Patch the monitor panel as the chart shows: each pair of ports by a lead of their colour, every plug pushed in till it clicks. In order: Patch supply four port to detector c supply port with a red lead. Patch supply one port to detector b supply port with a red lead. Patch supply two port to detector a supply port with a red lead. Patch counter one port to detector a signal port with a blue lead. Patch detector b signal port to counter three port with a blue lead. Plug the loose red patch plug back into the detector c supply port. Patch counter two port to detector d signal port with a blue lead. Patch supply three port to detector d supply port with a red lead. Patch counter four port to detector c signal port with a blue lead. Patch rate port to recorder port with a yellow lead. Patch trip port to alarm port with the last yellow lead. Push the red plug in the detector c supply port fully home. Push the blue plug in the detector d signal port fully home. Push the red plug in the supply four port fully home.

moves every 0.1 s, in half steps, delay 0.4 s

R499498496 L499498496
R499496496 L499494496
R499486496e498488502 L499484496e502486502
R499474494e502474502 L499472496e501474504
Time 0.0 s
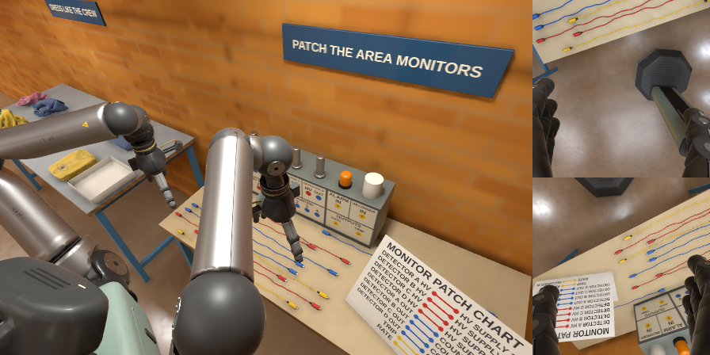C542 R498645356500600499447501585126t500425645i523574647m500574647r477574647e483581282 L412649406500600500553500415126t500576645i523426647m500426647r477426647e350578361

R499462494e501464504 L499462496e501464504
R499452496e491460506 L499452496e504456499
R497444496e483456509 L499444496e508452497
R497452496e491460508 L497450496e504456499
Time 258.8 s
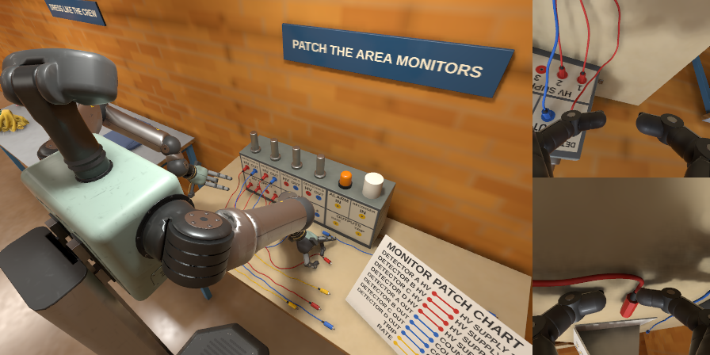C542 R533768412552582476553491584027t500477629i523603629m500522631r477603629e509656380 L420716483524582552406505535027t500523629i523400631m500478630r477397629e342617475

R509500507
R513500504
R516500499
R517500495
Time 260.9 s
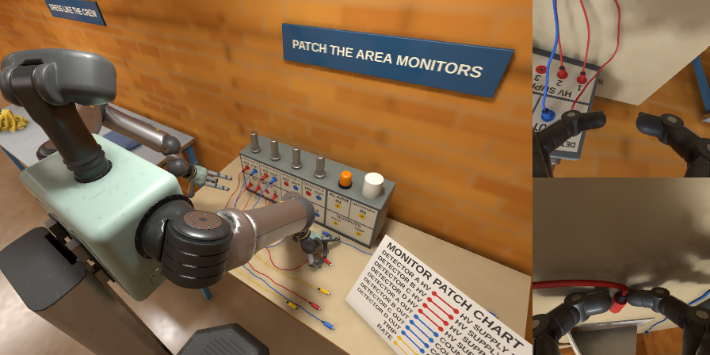C542 R537768412552582476553491584012t500482627i523603629m500512631r477603629e509656380 L420716483524582552406505535027t500523629i523400631m500478630r477397629e342618475

Rt500503499i500495505m500493495r500496503
Rt500504499i500494505m500492495r500493506
Ri500493506r500494505
Rt500509497m500486491r500494505
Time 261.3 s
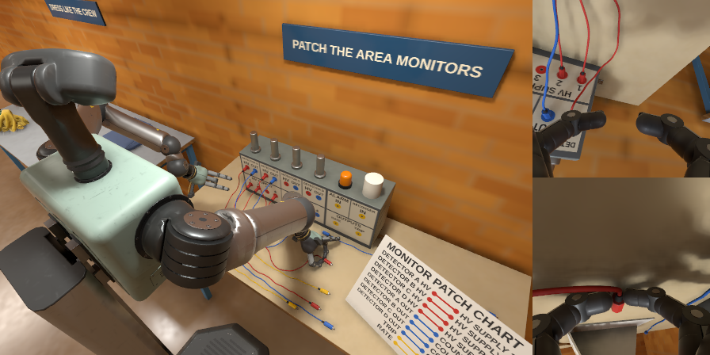C542 R537768412552582476553491584009t500483627i523603629m500509631r477603629e509656380 L420716483524582552406505535027t500523629i523400631m500478630r477397629e342618475

Rt500515493i500494505m500478483r500494504
Rt500518490i500493506m500473478r500495503
Ri500492506r500496503
R504504497t500519489r500493504
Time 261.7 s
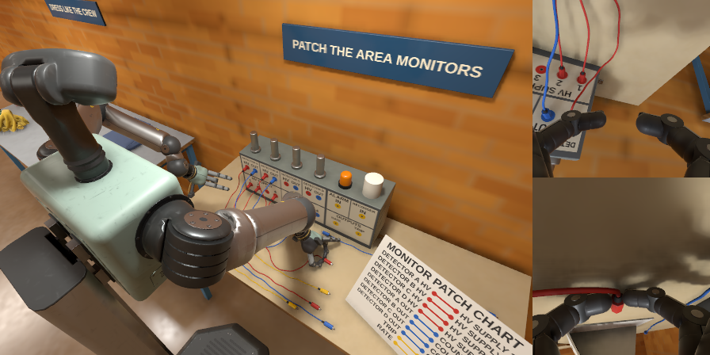C542 R537768413553582476553490584009t500482627i523601631m500509631r477596635e510656380 L420716483524582552406505535027t500523629i523400631m500478630r477397629e342618475

R501494496i500492506m500472477
R497482492498494500500i500494505r500496502e513484502
R488468488498484500500i500494505m500472476r500496502
R475456484500472500500i500493505m500473477r500495502
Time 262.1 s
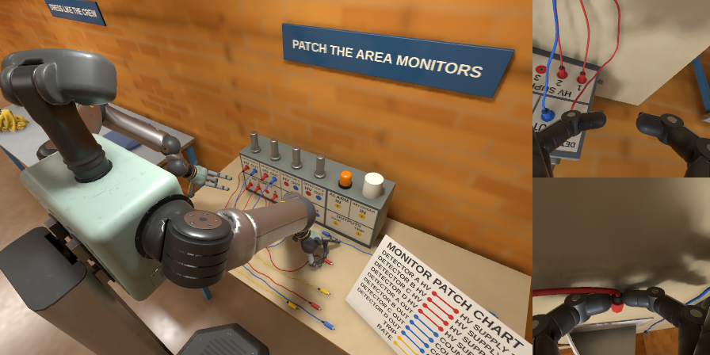C542 R537768413553582477553490584009t500482628i523599632m500508631r477591639e510656379 L420716483524582552406505535027t500523629i523400631m500478630r477397629e342618475

R462446480500460498500t500514491m500477482r500494503
R448444479500454498500t500516490m500475480r500495502
R428446480500456500500t500518489i500497502m500473477
R410450483500458500500t500519487m500472475e501472520
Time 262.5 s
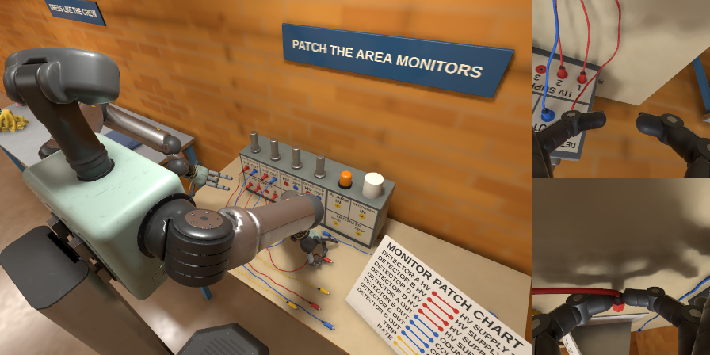C542 R536763412554582481546490588008t500483629i523593637m500509632r477584642e514652378 L420716483524582552406505535027t500523629i523400631m500478630r477397629e342617475

R401450489500458500500e477460553
R396448498500456500500e456446575
R401446513500454498500i500501499e440436586
R409446528500452498500e438434578
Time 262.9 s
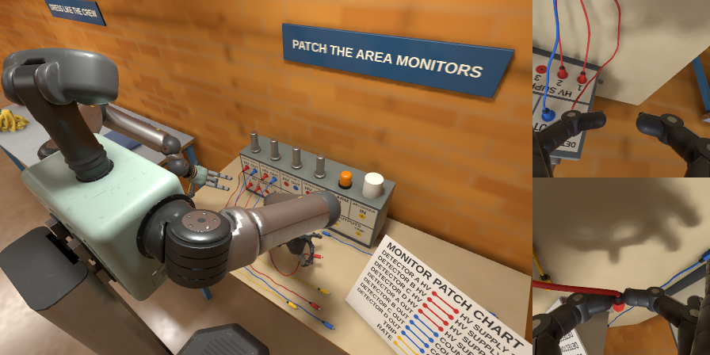C542 R522752408558582500515489598008t500483629i523588641m500509632r477578645e524645374 L420716483524582552406505535027t500523629i523400631m500478630r477397629e341617475

R421446546500450500500t500518487i500500499m500473477e454442553
R431448561500448500500t500514490i500496502m500477482r500497501e477446532
R442450573502448500500t500511493i500494503m500482488
R451452580502450500500i500493504r500498501e514456502
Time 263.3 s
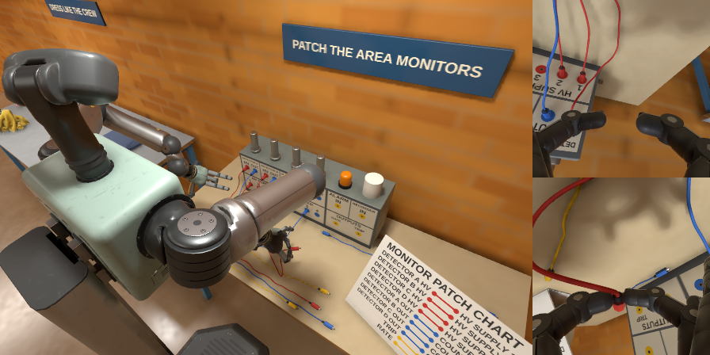C542 R501741410555581520481489598008t500484629i523587641m500509632r477578645e516634388 L420716483524582552406505535027t500523629i523400631m500478630r477397629e342618475

R460456586500452500500t500513491i500495502m500480485r500501500e523452494
R475464588498456498500t500515490m500477483e532464484
R493474589498464498500t500516489m500475480e533476478
R509486588497474496500t500518487i500498501m500473477r500501500
